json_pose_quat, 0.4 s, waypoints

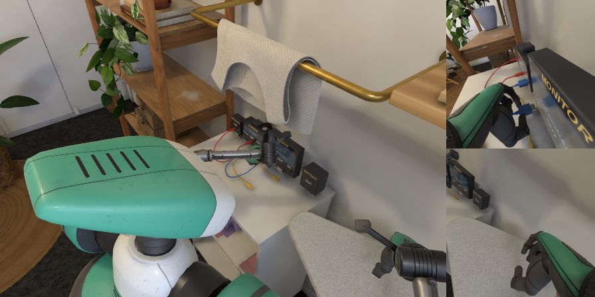R 433 -343 202, 0 15 -99, 100 0 0, 15, tips 17 25 106, 17 68 108, 7 43 74, -10 40 66, -21 39 59. L 684 162 37, 40 -6 -91, -18 -98 -1, 8, tips 18 -31 107, 19 -62 109, 7 -45 63, -10 -42 56, -22 -42 51. Base. Camera -75 -315 868, 56 51 -65, 66 -75 -2
{"right": {"position": [0.433, -0.343, 0.202], "rotation": [0.052, -0.707, -0.704, -0.052], "gripper": 0.015, "thumb": [0.017, 0.025, 0.106], "index": [0.017, 0.068, 0.108], "middle": [0.007, 0.043, 0.074], "ring": [-0.010, 0.040, 0.066], "little": [-0.021, 0.039, 0.059]}, "left": {"position": [0.684, 0.162, 0.037], "rotation": [0.014, 0.974, -0.088, 0.207], "gripper": 0.008, "thumb": [0.018, -0.031, 0.107], "index": [0.019, -0.062, 0.109], "middle": [0.007, -0.045, 0.063], "ring": [-0.010, -0.042, 0.056], "little": [-0.022, -0.042, 0.051]}, "base": [0.000, 0.000, 0.000]}

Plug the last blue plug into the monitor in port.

{"right": {"position": [0.432, -0.343, 0.203], "middle": [0.007, 0.044, 0.074], "ring": [-0.010, 0.040, 0.065], "little": [-0.021, 0.039, 0.060]}, "left": {"position": [0.688, 0.161, 0.038], "rotation": [0.015, 0.974, -0.088, 0.209], "gripper": 0.000, "thumb": [0.020, -0.050, 0.096], "index": [0.022, -0.041, 0.095]}}
